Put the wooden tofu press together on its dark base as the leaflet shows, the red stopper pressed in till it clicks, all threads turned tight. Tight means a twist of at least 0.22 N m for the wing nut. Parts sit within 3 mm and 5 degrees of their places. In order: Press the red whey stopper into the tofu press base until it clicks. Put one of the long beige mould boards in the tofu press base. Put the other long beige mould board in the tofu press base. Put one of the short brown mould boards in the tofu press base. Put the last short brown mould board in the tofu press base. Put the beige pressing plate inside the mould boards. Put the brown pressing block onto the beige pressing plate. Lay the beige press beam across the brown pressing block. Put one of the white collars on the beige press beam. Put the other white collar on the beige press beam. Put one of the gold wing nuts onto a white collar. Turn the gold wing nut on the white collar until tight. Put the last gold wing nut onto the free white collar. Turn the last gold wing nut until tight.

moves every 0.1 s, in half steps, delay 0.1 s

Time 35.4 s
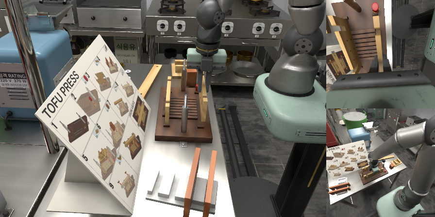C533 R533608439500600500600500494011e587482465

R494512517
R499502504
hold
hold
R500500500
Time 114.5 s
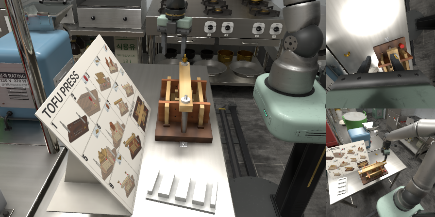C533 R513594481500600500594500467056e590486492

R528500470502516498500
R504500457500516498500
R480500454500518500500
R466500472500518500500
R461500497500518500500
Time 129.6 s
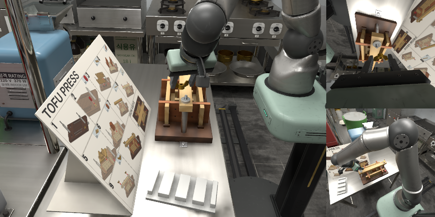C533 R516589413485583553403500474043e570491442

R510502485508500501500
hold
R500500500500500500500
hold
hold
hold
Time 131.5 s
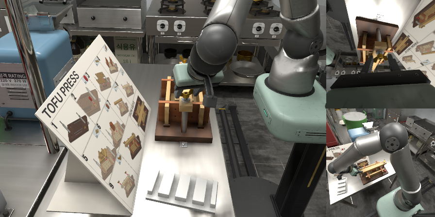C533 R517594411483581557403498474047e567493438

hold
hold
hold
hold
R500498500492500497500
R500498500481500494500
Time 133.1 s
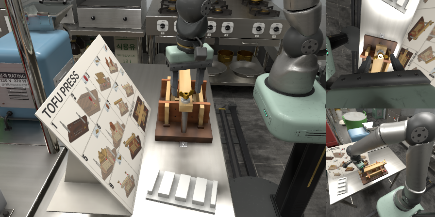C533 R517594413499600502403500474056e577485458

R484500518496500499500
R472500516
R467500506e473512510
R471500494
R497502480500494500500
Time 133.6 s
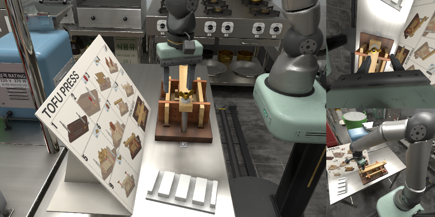C533 R511594415500600500403500474056e572487460

R522500467500486500500
R525500456500484500500
R511500448500484500500
R494500454498484500500
R480500468498484500500
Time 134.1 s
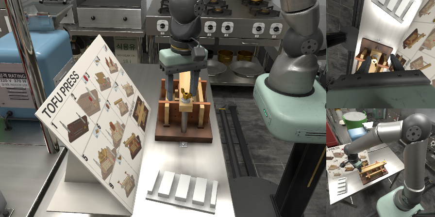C533 R513594404500600500408500460057e570488457

R468500490500484500500
R463502507500484500500
R469502528498486500500
R481500541498484502500
R499500540500484502500
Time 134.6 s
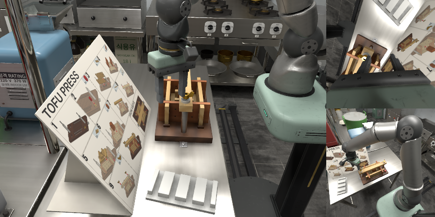C533 R506594407500600500415500447056e566491459

R518500530502484500500
R534500512502484500500
R540500499500484500500
R529500494500490500500
hold
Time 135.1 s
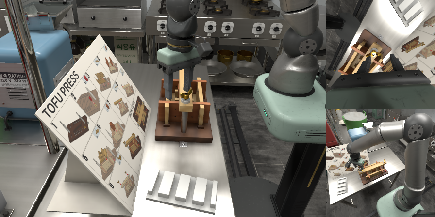C533 R513594410499600500423499436056e572487460

hold
hold
R516500480500494498500e494502501
R525500460500486498500
R514500454500484500500
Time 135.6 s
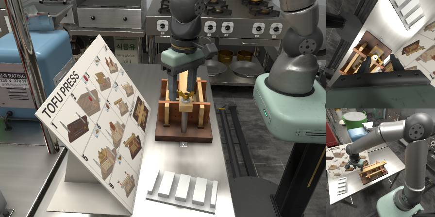C533 R516594406500600500427500432057e571488460

R495500458500484500500
R477502475500484500500
R464502491498484500500
R461500511498484500500
R465500527500484500500
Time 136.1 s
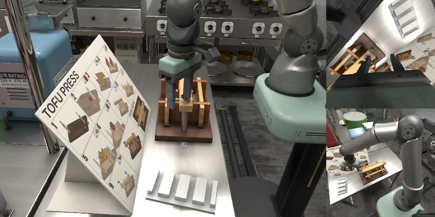C533 R510594401500600500438500422057e564491459

R483502537500484502500
R503502536500484502500
R526500527500484500500
R538500515500484500500
R548500496502484500500
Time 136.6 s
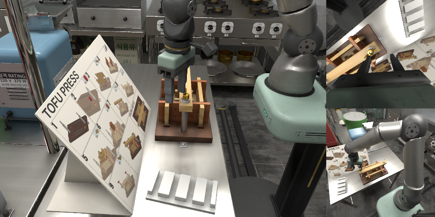C533 R512594409499600500451499413056e569489463

R547500476502484500500e514494496
R532500464500484500500
R515500462500484498500
R492500467500484498500
R473502475500484500500
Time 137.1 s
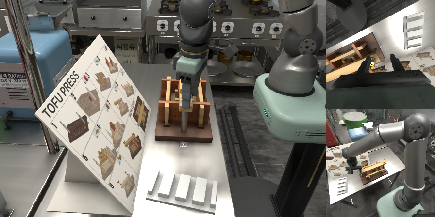C533 R519594401500600501465501406057e568490461

R461502493498484500500
R457500510498484500500
R465500525498484502500
R484500532500484502500
R510500533500484500500
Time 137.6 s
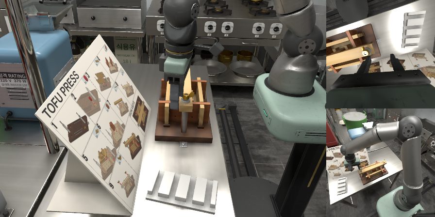C533 R511595403500600500479500402056e563492463

R528502531502484500500
R544502516502484500500
R554500499500484500500
R546500484500484500500
R533500472500484498500e497500494
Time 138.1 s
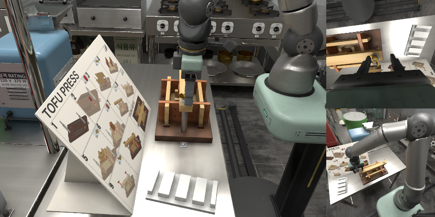C533 R521595406499600500495500400057e571488464

R507500465500484498500e477512495
R487500465500486500500
R469500476500484500500
R457500492500484500500
R459500509498484500500
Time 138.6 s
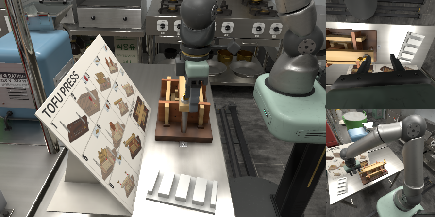C533 R517595399500600500510500400056e563492463

R471502524500484500500
R490502534500484502500
R511500537500484502500
R533500534500484500500
R544502525500484500500
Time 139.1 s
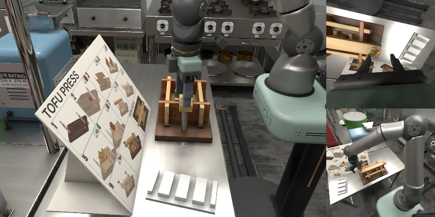C533 R517595407500600499525500403056e566491468

R523506521502490500500
R494508519e492506513
R482510514e483510512
R487506510
R494504503
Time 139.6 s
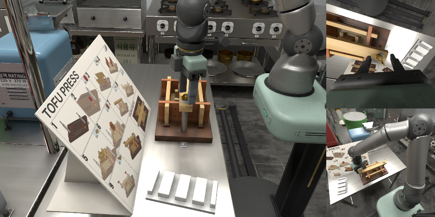C533 R518597411500600500529500404056e567491471

hold
hold
hold
R500500502500500500460
R500500502500500500460
R500498500500500500460
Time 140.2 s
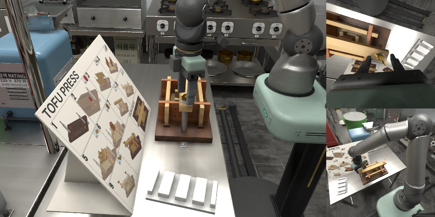C533 R517597411500600500529500404030e566491471

R500500500500500500482
hold
hold
R500500500500516500500
R498500500500544500500
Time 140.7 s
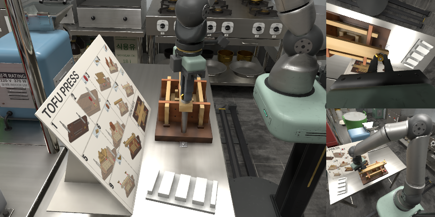C533 R518597411500600500525500403017e567490470

R498500500500562500500
R498498500500568500500
R500498500500568500500
R500498500500568500500e510494487
R498498500500570500500
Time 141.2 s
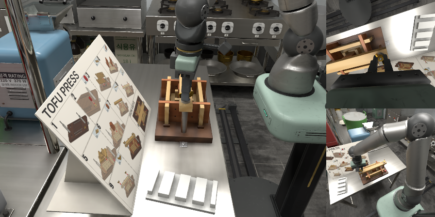C533 R518597411500600500463500407017e570488465

R498498500500568500500
R498498500500554500500
R498498500500526500500
hold
R498498500500504500500
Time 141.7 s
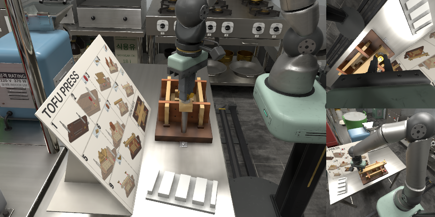C533 R518597411500600500433500426017e572487462

hold
hold
R498498500500502500517
hold
hold
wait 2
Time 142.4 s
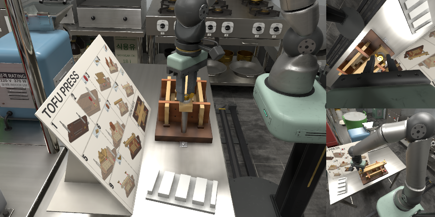C533 R517597411500600500432500427034e572487462

hold
R502478500
R502454500500500500529
R502434500
R500424500500500500540
R500422500500500500533
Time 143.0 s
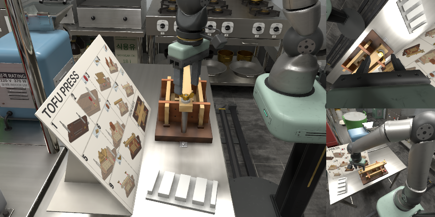C533 R517586411500600500432500427077e580484462

R500428500500500500525
R500446500
R500464500
R500482500
R500496500
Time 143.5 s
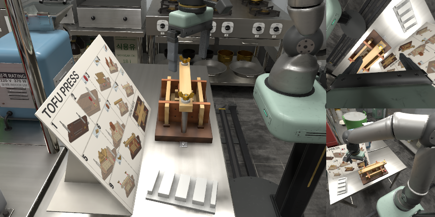C533 R517570411500600500432500427110e587482461

hold
hold
hold
hold
hold
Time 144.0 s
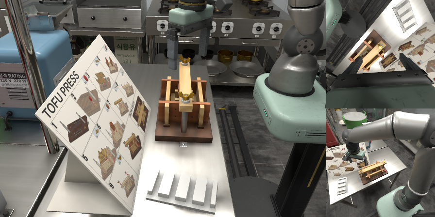C533 R518570411500600500432500427110e587482461

hold
hold
hold
hold
hold
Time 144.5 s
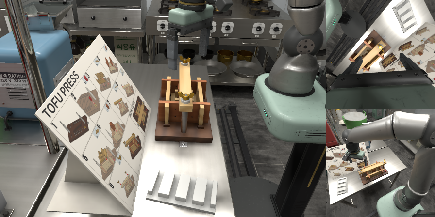C533 R518570411500600500432500427110e587482461

done
